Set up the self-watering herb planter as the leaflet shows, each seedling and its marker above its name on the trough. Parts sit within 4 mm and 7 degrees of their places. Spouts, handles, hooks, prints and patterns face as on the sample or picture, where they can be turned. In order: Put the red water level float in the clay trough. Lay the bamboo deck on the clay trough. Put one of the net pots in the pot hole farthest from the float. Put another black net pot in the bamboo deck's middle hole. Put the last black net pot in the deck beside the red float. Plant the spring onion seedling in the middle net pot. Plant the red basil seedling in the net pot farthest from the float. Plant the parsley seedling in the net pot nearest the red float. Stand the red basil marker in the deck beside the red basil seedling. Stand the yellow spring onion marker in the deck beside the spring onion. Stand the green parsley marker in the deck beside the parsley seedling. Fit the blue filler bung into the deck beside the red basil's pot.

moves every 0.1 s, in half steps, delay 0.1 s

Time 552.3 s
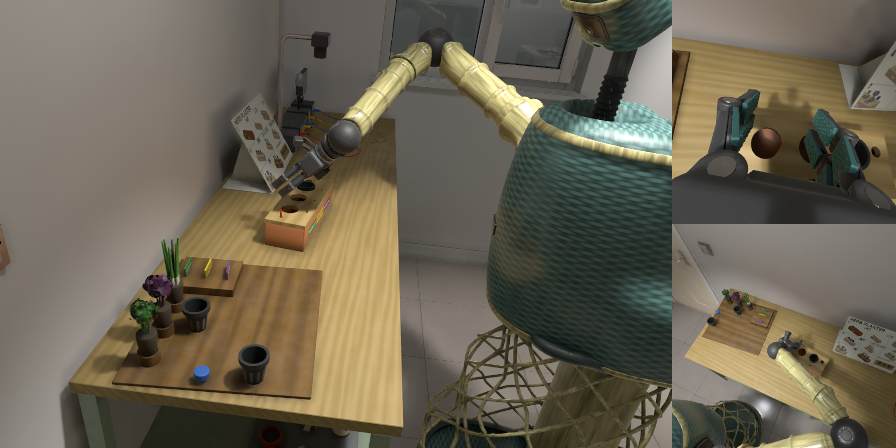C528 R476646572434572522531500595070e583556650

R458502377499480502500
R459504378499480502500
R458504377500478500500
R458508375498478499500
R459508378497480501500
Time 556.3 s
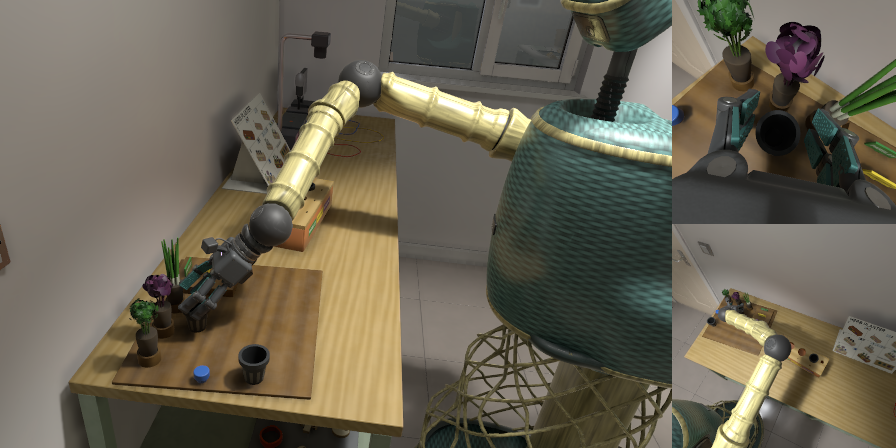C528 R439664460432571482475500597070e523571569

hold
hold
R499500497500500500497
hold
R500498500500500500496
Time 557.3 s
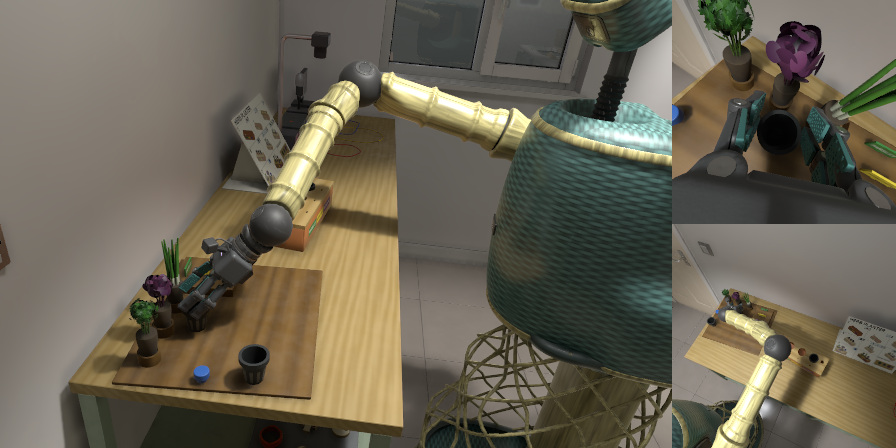C528 R439664460432571482475500597057e523571570

hold
R502494501
R503486503
R507470519500502500500
R512456540500504500500
R524446571500508500500
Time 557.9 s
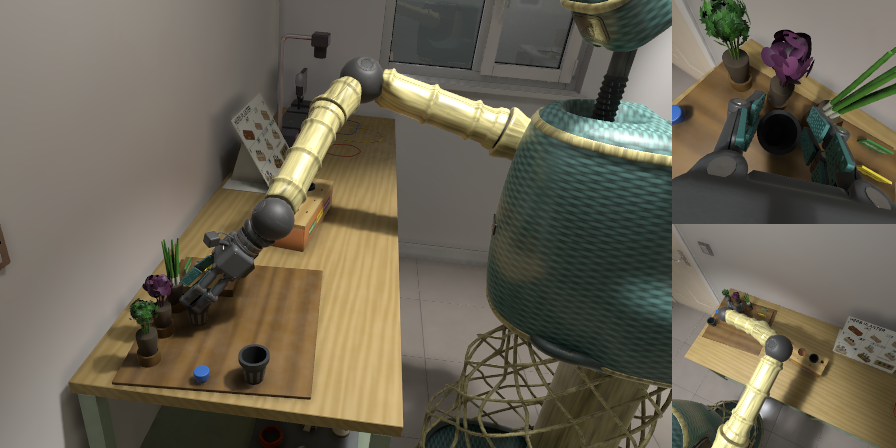C528 R440661461432571482475500597057e524568571

R535448595500512500500
R539452613500516500500
R541458622501520498500
R542462625501522498500
R542464625501522498500
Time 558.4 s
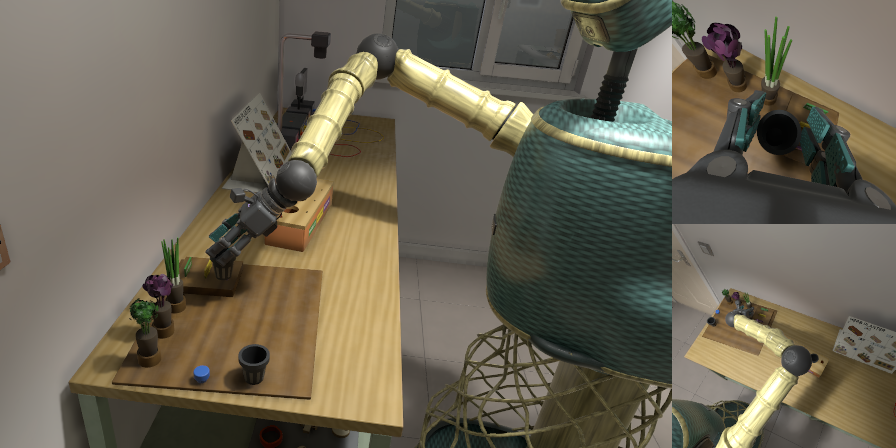C528 R450647490430571492489501599057e534557593

R543466627503524499500
R543466629502526501500
R543470627500526500500
R545472628501526498500
R544472630503526499500
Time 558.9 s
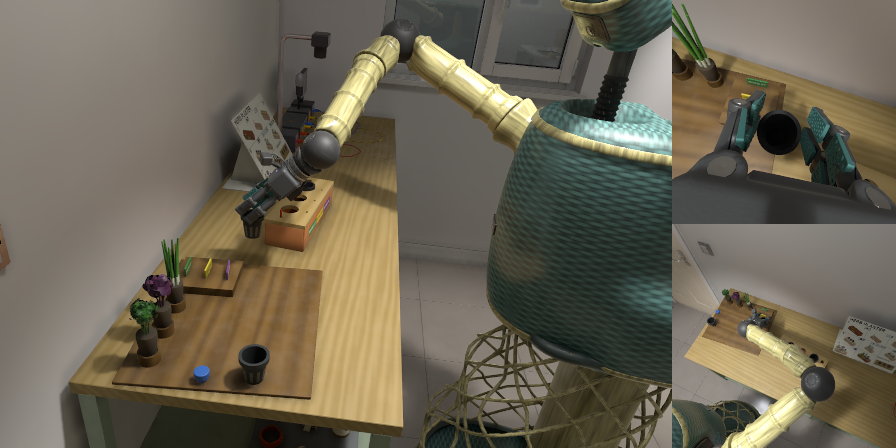C528 R462638524430571507511501599057e550549616

R543474629503526499500
R543478629501524498500
R544480630500524500500e584502578
R546482632500524500500e587508576
R544484632501522498500e589508571
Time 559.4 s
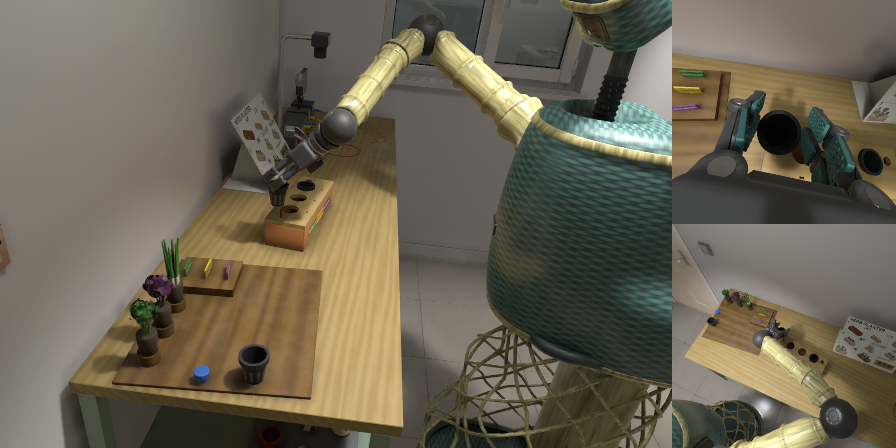C528 R474632559433571522532501595057e572546637

R544490625501520498500e590514567
R540500616502518501500
R533520595502514501500
R523538572503510499500
R514548542501506498500
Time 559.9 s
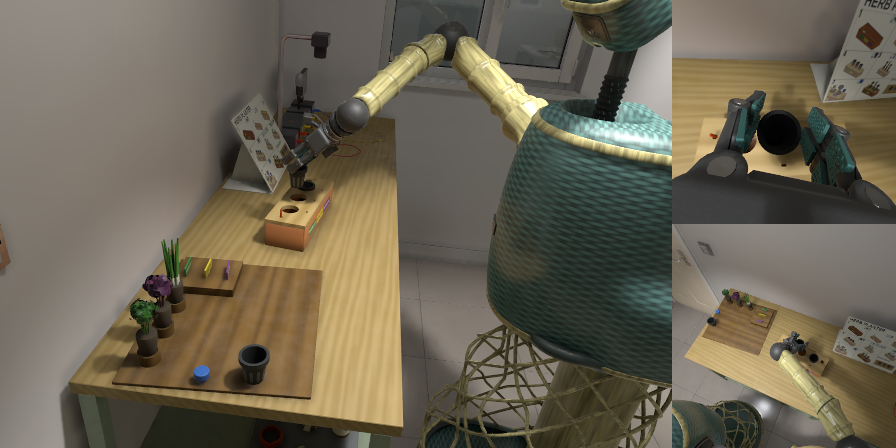C528 R484633588437571532546501589057e594551654

R507546519
R504532506
R502518501
R500506500
hold
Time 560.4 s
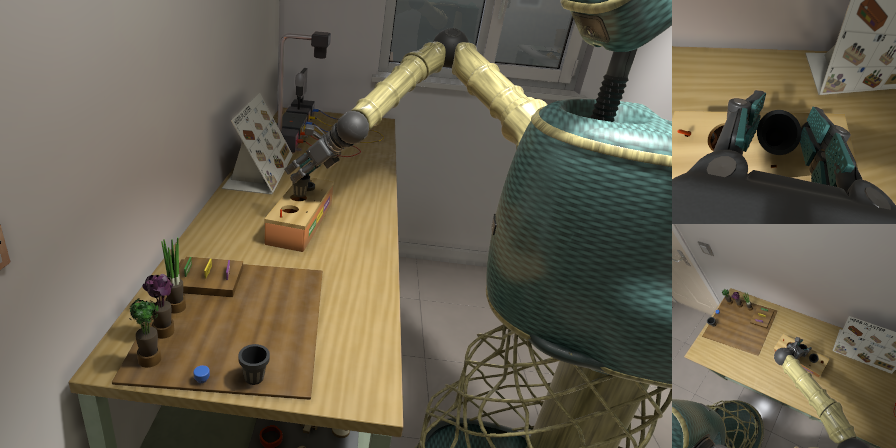C528 R485642593438571533547500588057e596556657

hold
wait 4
R499500496
hold
R501498498
hold
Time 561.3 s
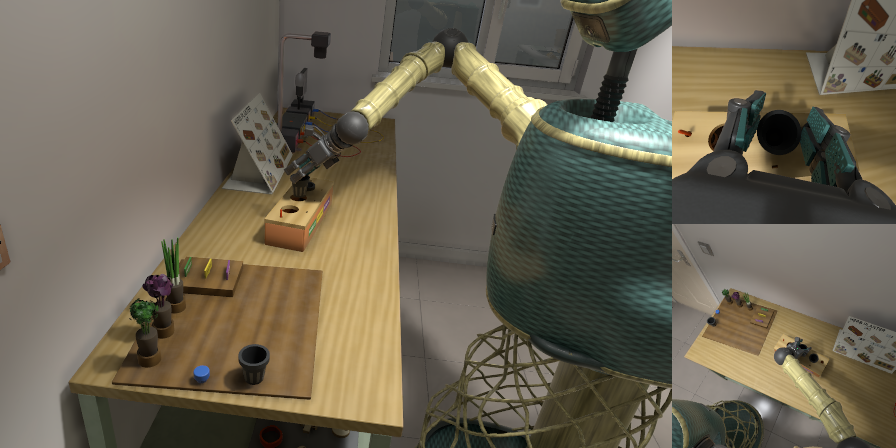C528 R485642592438571533547500588057e595556657

hold
R498510499
R498522499
R498536499
R498548499
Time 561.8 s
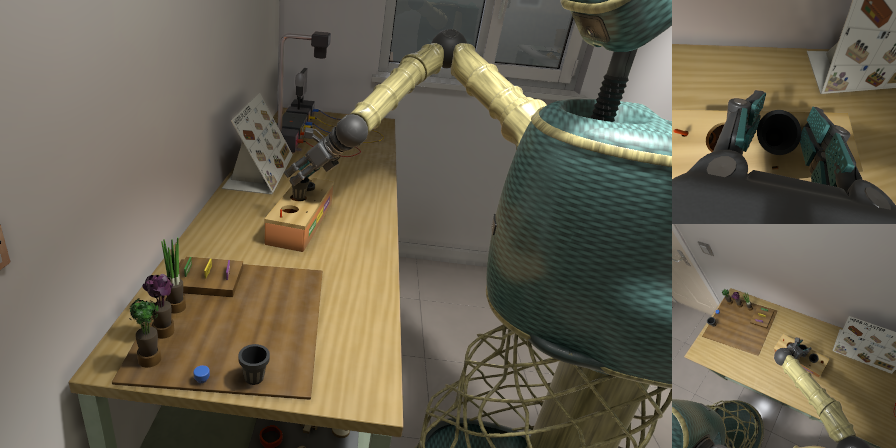C528 R485645593438571533547500588057e594557657

R498548499
R498542499
R500530500
R500522500
R500510500
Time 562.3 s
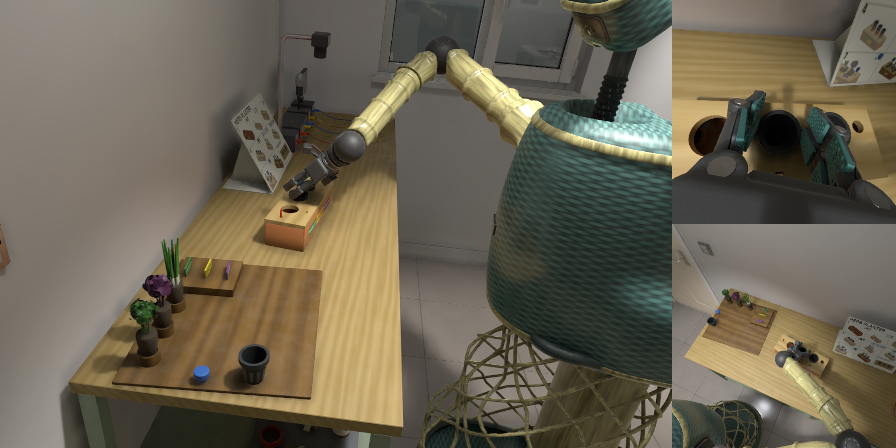C528 R485656593438571533547500588057e590562656

hold
hold
R501498498500500500513
hold
R501500498
hold
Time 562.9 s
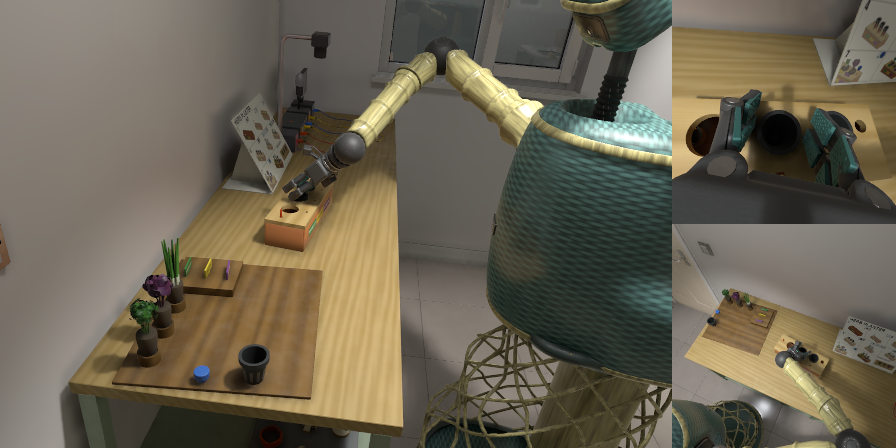C528 R485657593438571533547500588071e590563657

hold
hold
R501494498
R502488492
R502478473502498501500
R501472450502496501500
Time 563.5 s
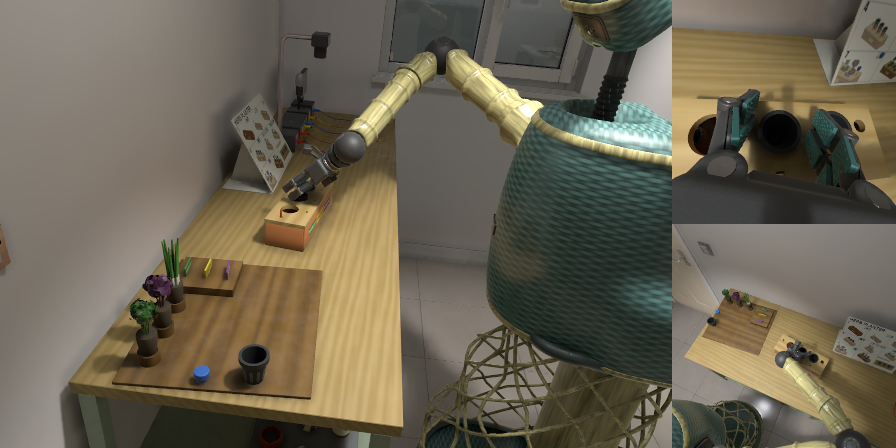C528 R485656593438571533547500588070e590562656

R498474420500492500500
R496480394500486500500
R494486376500482500500
R492492369500480500500e423486439
R490494367500480500500e423490438
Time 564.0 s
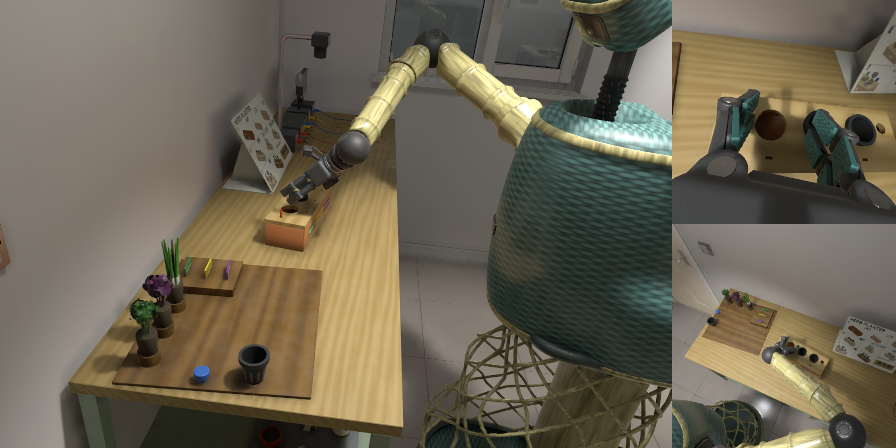C528 R484650570435571527539500592070e578556647

R490496369498478499500
R492498369498476499500
R492496369500474500500
R490498367500474500500
R490500369498474499500
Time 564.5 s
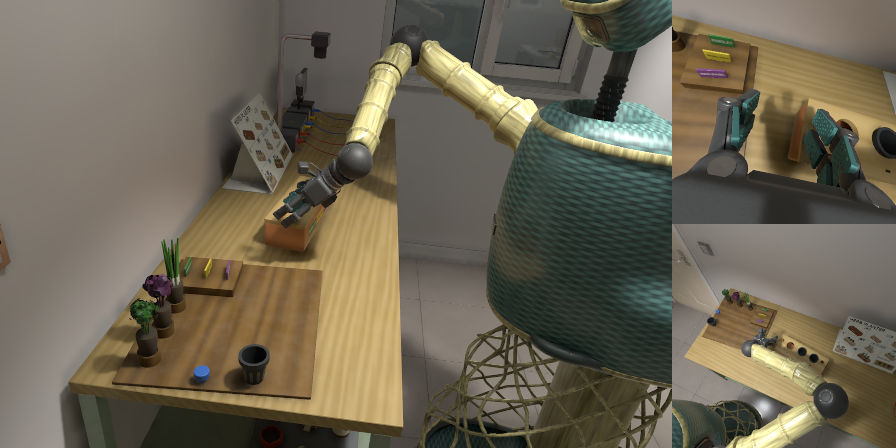C528 R482649535431571513519500598070e558553628

R490502369498474499500
R492504369500474500500
R490506369500472500500
R490508367498472499500
R492508369498474499500
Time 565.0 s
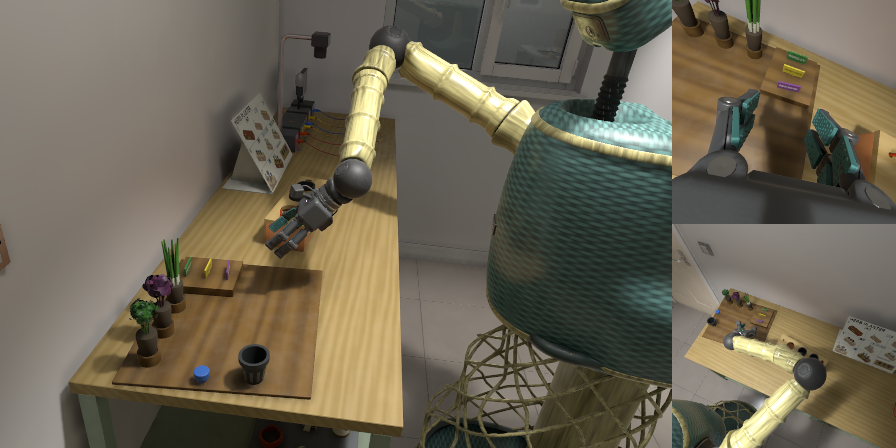C528 R479650499431572497495499600070e542553605

R491510371500474500500
R491512371499474502500
R491514371497476501500
R491516371498478499500
R491514371500478500500
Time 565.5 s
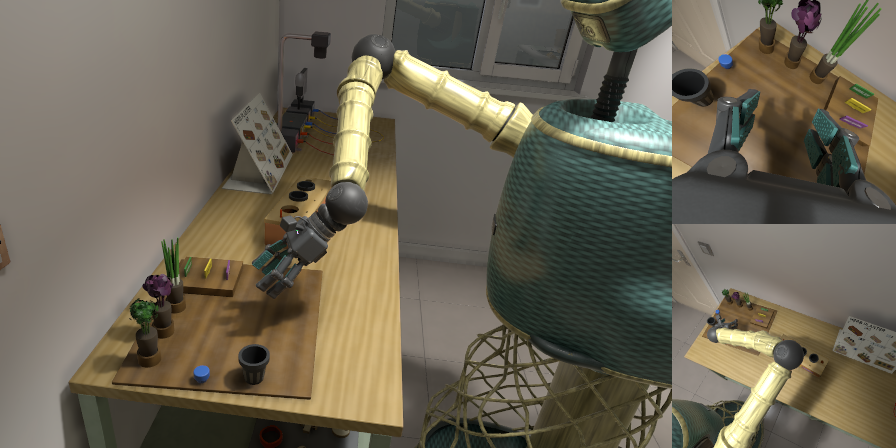C528 R477653464433572481473500596070e530557582

R490514373500480500500
R490514379497482501500
R493510399497486501500
R495508425500490500500
R496504455500494500500
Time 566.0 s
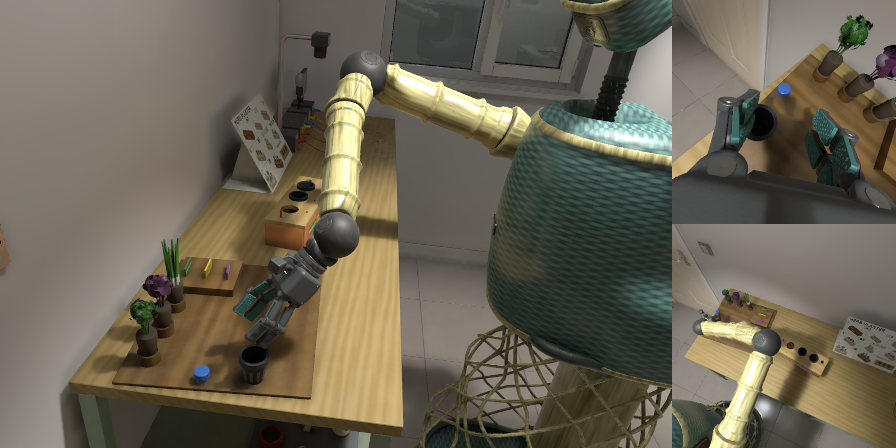C528 R475657432438572470457500590070e523563557

R496502480
R497500497
hold
hold
hold
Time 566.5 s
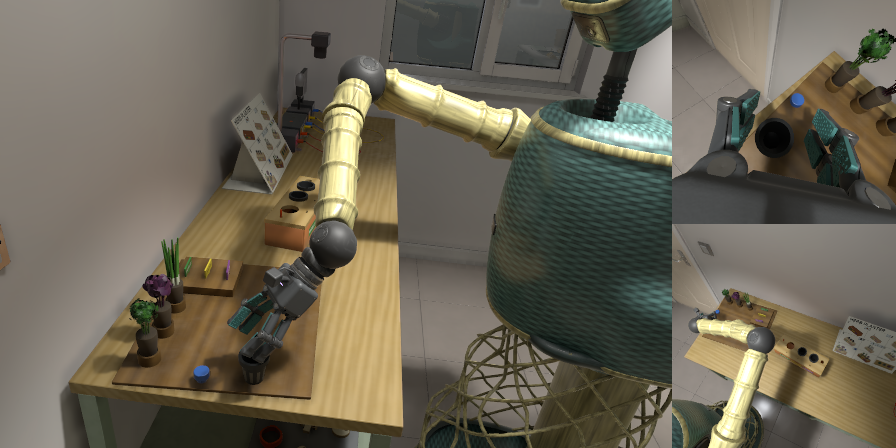C528 R474658425438572469455500589070e522565552

hold
hold
hold
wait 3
R504512501
R506524500
